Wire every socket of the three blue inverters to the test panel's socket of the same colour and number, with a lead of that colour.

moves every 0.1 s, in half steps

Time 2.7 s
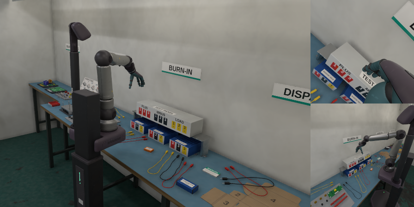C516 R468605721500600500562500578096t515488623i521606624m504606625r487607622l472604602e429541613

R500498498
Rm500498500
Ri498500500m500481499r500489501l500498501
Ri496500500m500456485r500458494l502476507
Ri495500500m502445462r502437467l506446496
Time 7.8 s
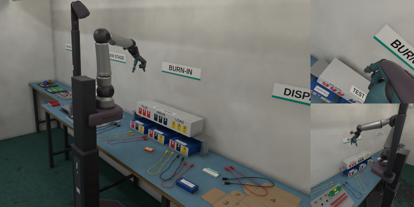C516 R473578739495600500572503570072t515488623i516605624m506544574r490540566l479539560e422510638

R449566542505494529500
R437576549506494535500
R427586553507498542500
R418592556509500546500
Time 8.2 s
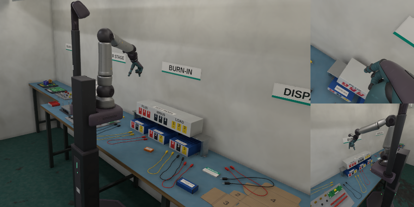C516 R462590747477597503568514572072t515488623i515605624m506544574r490540566l479539560e426510645

R412600557508504550500
R410604554507510554500
R409606550507516556500
R412610544505524558500
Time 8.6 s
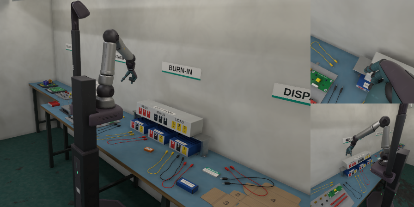C516 R446607757450586508564531570072t515488623i515605624m506544574r490540566l479539560e433512658

R417614539503530557500
R422620530499538557500e554534594
R432626521493546554500e551542595
R442630509488554547500e545548596
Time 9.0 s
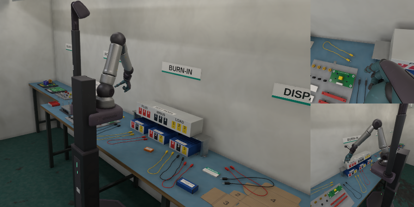C516 R432626764428566520563552558072t515488623i515605624m506544574r490540566l479539560e442517673

R455634503481562540500e543554594
R472634497477568529500e534558593
R493636495475574518500e519562592
R514634490471580505500e501562591
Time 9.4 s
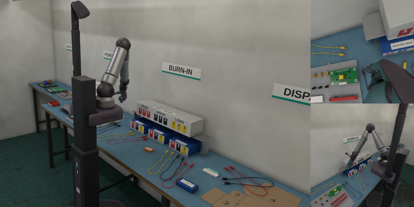C516 R426648766427555541567569526072t515488623i515606624m506544574r490540566l479539560e448526689

R530632479467582493500e483562590
R542624466463584480500e464560587
R548610455462584470500e444558582
R549590447464582460500e425554575
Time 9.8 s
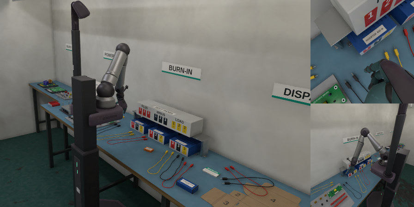C516 R433670763456569557574564479072t515488623i515606624m506544574r490540566l479539560e444536703

R544566440467580454500e412552565
R537544437470574450500e406548554
R525524433474568451500e406544543
R516510430475560453500e409542534
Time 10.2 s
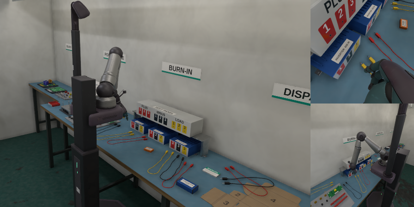C516 R442680753501585552569537438072t515488623i515606624m506544574r490540566l479539560e430544713

R505498430479554456500e413538526
R497492431480546460500e420536519
R490488438481540465500e427532514
R487486443485534469500e436528510
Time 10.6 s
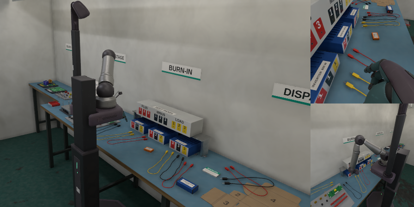C516 R443679741534586537554514417072t515488623i515606624m506544574r490540566l479539560e416550716

R485486453488528474500e446524507
R486486461491520478500e457520503
R489490470492514485500e469516503
R493492481495508491500
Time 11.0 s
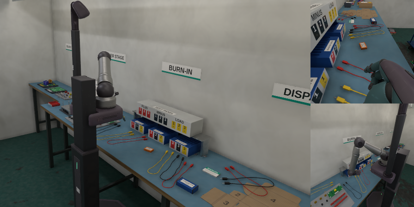C516 R442677734550583526543502410072t515488623i515606624m506544574r490540566l479539560e408553717

hold
R499498496
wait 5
R501498496
R501498494
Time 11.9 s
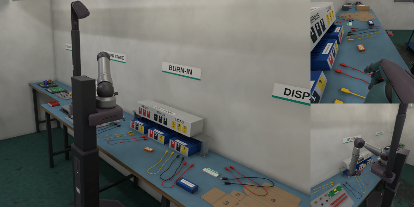C516 R441677733552582524542500409072t515488623i515606624m506544574r490540566l479539560e407554717

hold
hold
hold
R510518504t500506502i500494502
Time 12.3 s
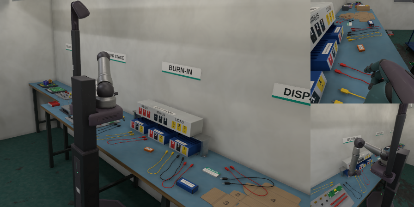C516 R441677733552582524542500409072t515488623i515605624m506544574r490540566l479539560e407553717

R519540509t500512501i500489501
R530568517500502500500i500488501
R537584520t500511500i500489500
R539588523t500511500i500488500e508584538
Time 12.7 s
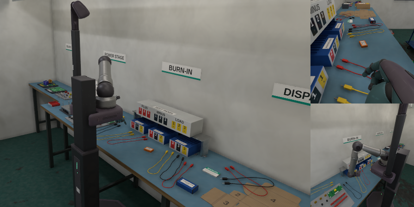C516 R446688736552582523541500409050t515502624i516590625m506544574r490540566l479539560e409562722

R537582520t500512500i500488500
R530568517t500512500i500489500
R522554512t500511500i500488500
R515534507t500510500i500488500
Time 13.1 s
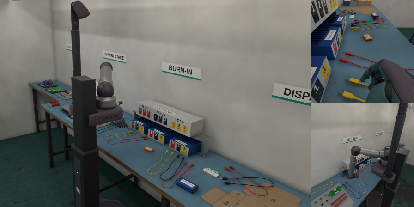C516 R451699739552582523541500409028t515516625i516575626m506544574r490540566l479539560e410574727

Rt500509500i500495500
Rt500508500i500495500
Rt501511498i501486497m500500499r500500499l500500499
Rt500503500i499497500m500500501
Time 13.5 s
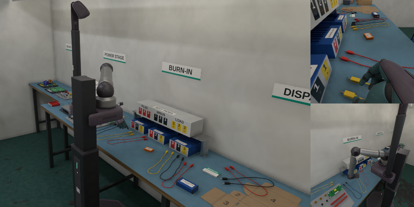C516 R452701739552582523541500409010t516528624i516563624m506544574r490540566l479539560e411576727

Rt501515496i501486496m500500499r500500499l500500499
R506502501t499499500i499501500m500500501
R519512507t500507498i501493498m500500498r500500499l500500499
R530524513t499494502i499507502m500500501r500500501l500500501
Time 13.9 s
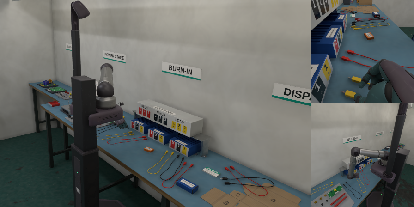C516 R453702740552582523541500409003t515533623i516559623m506543573r490540565l479539559e412577728

R532534513500498498500i499506502
R527538510
R515534505
R508526501t500499500
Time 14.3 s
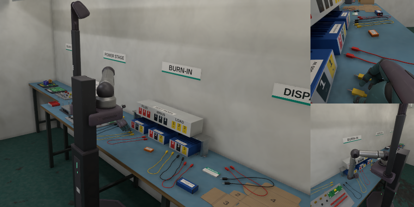C516 R457708742553582524542499409011t515529624i515565625m506544575r490540566l478539560e414583729

hold
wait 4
R498500498
R498502498
R500504498
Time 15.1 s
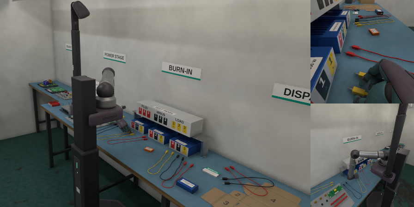C516 R457709742553582524542500409011t515528624i515565625m506544575r490540566l478539560e414585730

R500504498
R500504498
hold
R500504498
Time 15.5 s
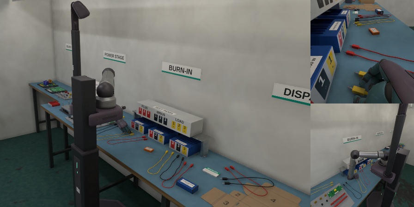C516 R457710742553582524542500409011t515528624i515565625m506544575r490540566l478539560e414586730

hold
R501504496
hold
R499504496
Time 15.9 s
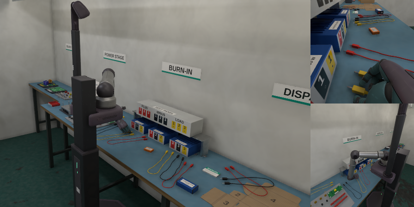C516 R458711742553582524542500409011t515528624i515565625m506544575r490540566l478539560e414587730

R498504498
hold
R500502498
R500502498
R500504498e494504499
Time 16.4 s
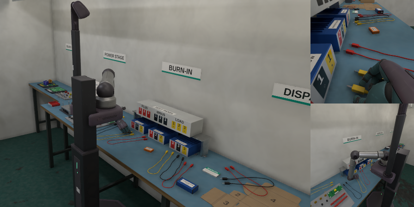C516 R457712742553582524542500409011t515528624i515565625m506544575r490540566l478539560e414587730

R500498498e500500500
hold
hold
hold
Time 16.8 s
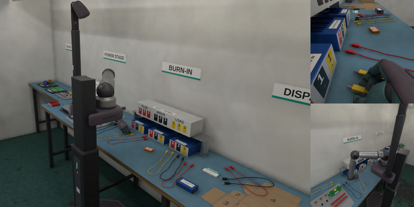C516 R457712742553582524542500409011t515528624i515565625m506544575r490540566l478539560e414587730

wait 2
R501498496t500501500i500499500
R503498496502500502500t500505500i500495500
R503496494
Rt500504500i501495500
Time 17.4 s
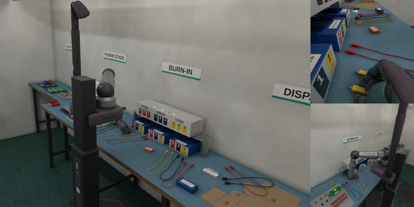C516 R458712742552582524542500409006t515532624i515562626m506544575r490540566l478539560e415587730

Rt500504500i501494500
Rt500504500
R500496498t500501500i500498500
R500484498t500506498i501493497m500500498r500500499l501500499
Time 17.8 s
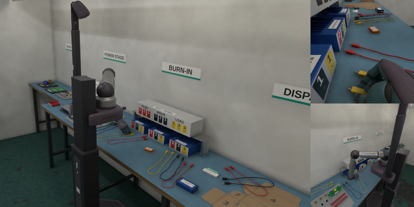C516 R458711742552582524542501409003t515534625i516559626m506544575r490540566l478539560e415586730

R500470498t501513495i502486494m500500497r500500497l501500497
R500458498t502517494i503484493m500500497
R501454496m500500497r500500497l501500497
R501464496t502517494i503484494m500500497r500500497l500500497
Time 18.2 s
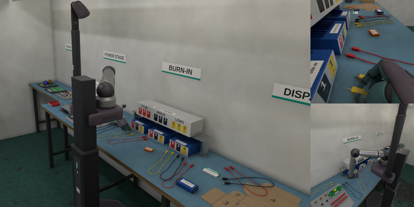C516 R458706742552582525542501409001t515534624i517557625m506544571r490540563l479539557e415581729

Rm500500497
Rm500500497r500500497l500500498
Rm500500497r500500497l500501498
R500498498
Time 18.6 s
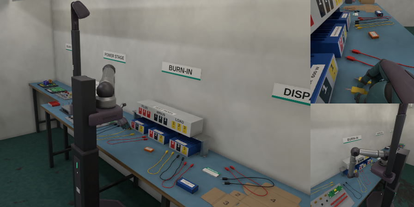C516 R458703742552582524542501409001t515535624i518557625m506544567r491540560l479540554e415579729

Rm500500497r500501497l500501498
R506490491
R516472478500498500500
R532450463500496500500t503516495m500501498r499501499l500501499
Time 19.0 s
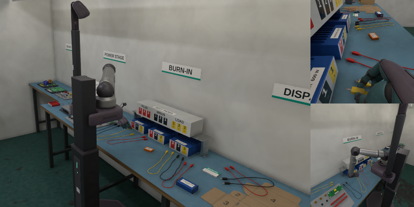C516 R459701740552582525542500409001t515535624i518557625m506544565r491541557l479541552e416577728

R545432447500494500500e507428479
R560422431500494502500e511416471
R570424416500492502500r500502499
R580438406500492502500
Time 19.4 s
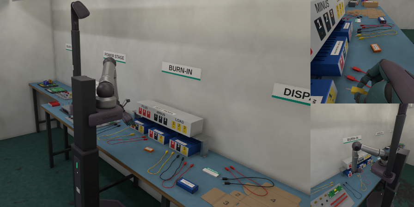C516 R469689729550583527546501411001t516535624i518557625m506545563r490543556l478542551e417564724

R587458399498490500500
R590482395498490500500e503492496
R590506393498490502500e490528513
R590526393500490502500e473566526
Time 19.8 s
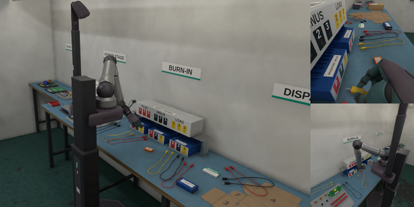C516 R484687713548583529551500414001t516535624i518557625m506545563r490543556l478542551e418560723

R588540395500490502500e452610535
R581542404500492502500
R566536418498494500500e447628526
R554528432498496500500
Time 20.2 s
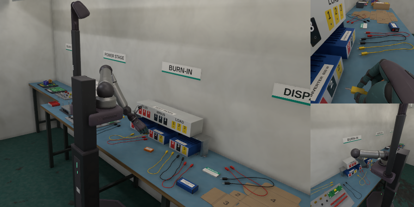C516 R497693698546583531556500417001t516535624i518557625m506545563r490543556l478542551e409580728

R546524439498496500500
R554532440500496502500
R562542441500494502500t503516494
R566550458502494502500
